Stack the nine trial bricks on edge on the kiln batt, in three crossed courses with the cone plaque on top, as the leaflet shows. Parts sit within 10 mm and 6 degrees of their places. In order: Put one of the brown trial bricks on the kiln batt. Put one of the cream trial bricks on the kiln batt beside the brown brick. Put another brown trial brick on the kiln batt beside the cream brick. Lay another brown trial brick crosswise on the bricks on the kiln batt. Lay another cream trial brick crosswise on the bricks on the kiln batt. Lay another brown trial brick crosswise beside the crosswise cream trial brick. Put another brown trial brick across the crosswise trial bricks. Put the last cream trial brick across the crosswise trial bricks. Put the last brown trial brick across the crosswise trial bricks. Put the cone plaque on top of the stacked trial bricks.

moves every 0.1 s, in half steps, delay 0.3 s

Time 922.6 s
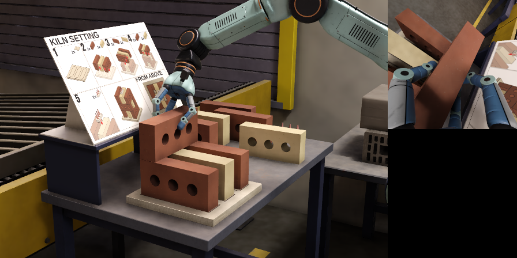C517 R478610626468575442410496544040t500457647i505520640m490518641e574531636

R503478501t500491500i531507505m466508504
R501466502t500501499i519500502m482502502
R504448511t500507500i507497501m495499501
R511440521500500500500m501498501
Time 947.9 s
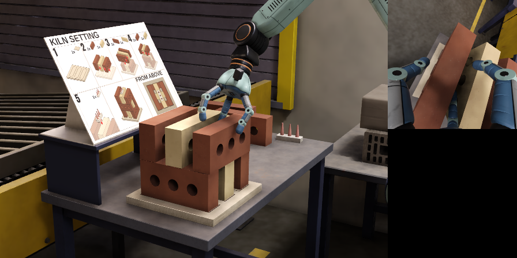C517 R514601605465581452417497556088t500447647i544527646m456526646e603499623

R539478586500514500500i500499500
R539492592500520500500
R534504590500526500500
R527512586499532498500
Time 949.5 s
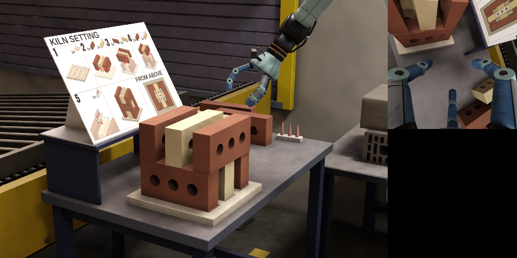C517 R535604673439579491483499599085t500449647i544525646m456526646e618495634

R520518578501534502500
R517518577501534502500
R516518579500536500500
R517518577500534500500
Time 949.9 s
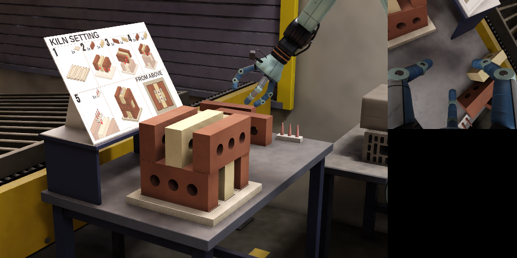C517 R540608690438578506509500600085t500449647i544525646m456526646e617497639

R518520578500534500500
R518520580502534499500
R521522588503532501500
R521524594503528501500
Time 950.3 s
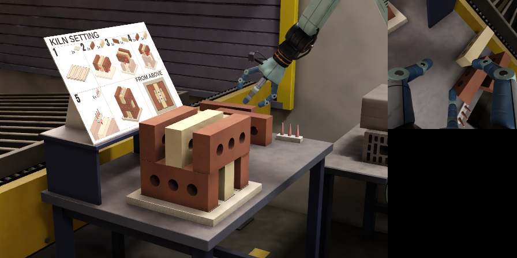C517 R544612708441578521534501594085t500449647i544525646m456526646e615501645

R518522587501520502500
R517520577503514501500
R514514554
R508508531
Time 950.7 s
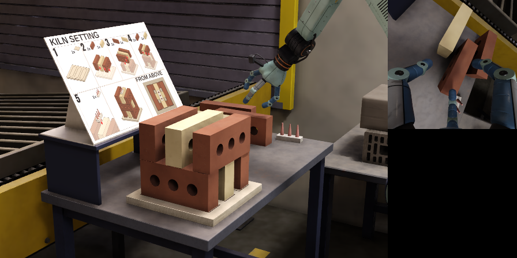C517 R549617728446578533553501585085t500449647i544525646m456526646e612507654

R503502516
hold
hold
hold
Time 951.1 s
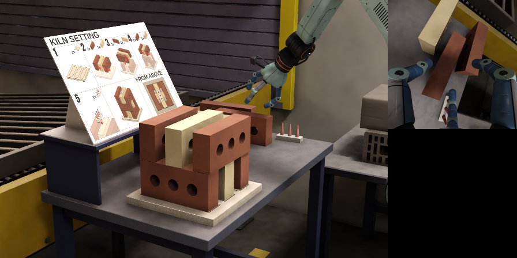C517 R551619736447577535555500583085t500449647i544525646m456526646e612511659

hold
hold
R497502499
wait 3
R493516504500502500500
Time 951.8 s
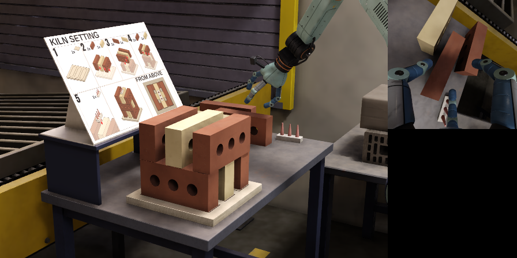C517 R551619736447577535555500583085t500449647i544525646m456526646e612511659

R486534509
R481550513
R481560513
R481562513
